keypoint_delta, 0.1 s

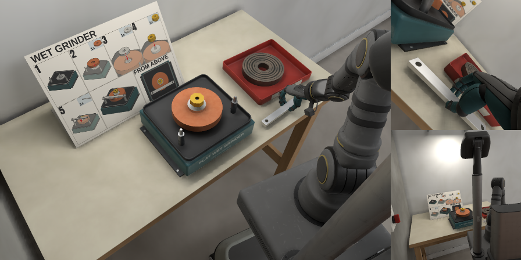R 319 857 715, -4 100 5, -62 -7 78, 17, tips 13 25 104, 20 54 105, 6 55 105. Base. Camera 881, 1 81 58, 100 -2 0

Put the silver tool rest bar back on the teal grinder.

R500476501490499511509501487t502515495i499491497m499492497 B500500500
